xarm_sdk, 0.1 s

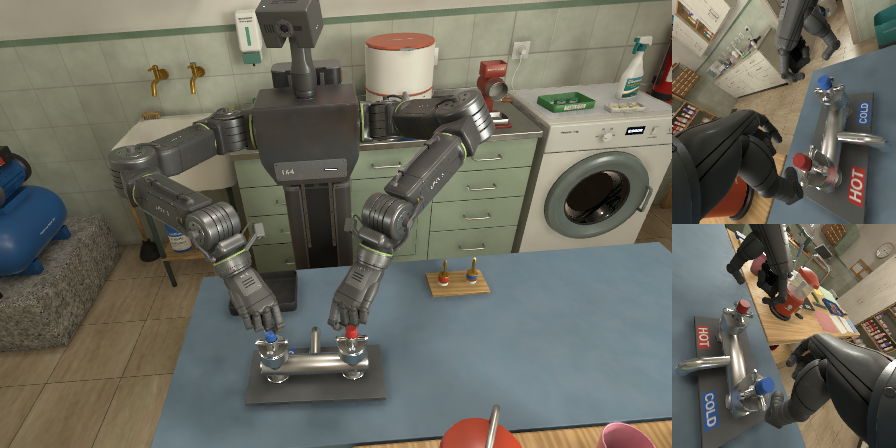R 621 -75 166, 0 0 -100, 77 63 0, 23, tips 13 15 90, 14 64 91, 5 36 63, -8 34 55, -18 32 50. L 622 77 166, 0 0 -100, -76 66 0, 24, tips 13 -14 90, 14 -64 92, 5 -36 63, -8 -33 55, -18 -33 50. Base. Camera 1136 67 735, -82 -1 -57, 3 100 -6
right.set_servo_cartesian([620.6, -74.9, 165.7, 180.0, -0.1, 129.3])
right.set_gripper_position(243)
right.move_thumb(13.1, 14.6, 90.1)
right.move_index(13.5, 64.0, 91.0)
right.move_middle(5.3, 36.5, 62.8)
right.move_ring(-7.7, 34.0, 55.5)
right.move_little(-17.7, 32.5, 49.8)
left.set_servo_cartesian([622.2, 76.8, 165.5, 179.8, -0.2, -131.0])
left.set_gripper_position(248)
left.move_thumb(13.2, -14.1, 90.3)
left.move_index(13.7, -64.1, 91.7)
left.move_middle(5.3, -36.5, 62.8)
left.move_ring(-8.4, -33.4, 55.2)
left.move_little(-18.1, -32.9, 50.4)
base.move(0.0, 0.0, 0.0)

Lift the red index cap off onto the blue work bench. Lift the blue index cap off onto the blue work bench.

right.set_servo_cartesian([620.7, -75.0, 164.3, 180.0, -0.1, 129.3])
right.set_gripper_position(229)
right.move_thumb(13.6, 16.5, 90.1)
right.move_index(14.0, 61.6, 91.0)
right.move_middle(5.6, 36.2, 62.6)
right.move_ring(-7.7, 34.0, 55.6)
right.move_little(-17.2, 32.5, 50.3)
left.set_servo_cartesian([622.5, 76.8, 164.4, 179.8, -0.1, -130.9])
left.set_gripper_position(234)
left.move_thumb(13.2, -16.0, 90.3)
left.move_index(13.7, -61.7, 91.7)
left.move_middle(5.4, -36.3, 62.6)
left.move_ring(-8.4, -33.4, 55.0)
left.move_little(-18.2, -32.8, 50.1)
base.move(-0.2, 0.3, 0.0)
